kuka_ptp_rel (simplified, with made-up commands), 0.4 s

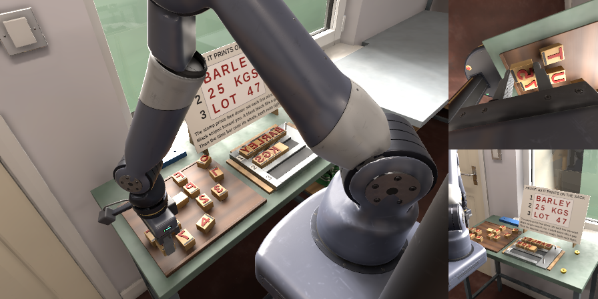R joints -42 47 103 0 29 -48, 351 262 60, 1 1 -100, 100 -2 1, 39. Torso joints 507. Base. Camera -56 364 621, 63 -46 -63, -64 -77 -8

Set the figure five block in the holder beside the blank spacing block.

PTP_REL {A1 12.43, A2 -6.09, A3 8.04, A4 0.41, A5 -2.02, A6 -13.27}
GRIP(29.0)
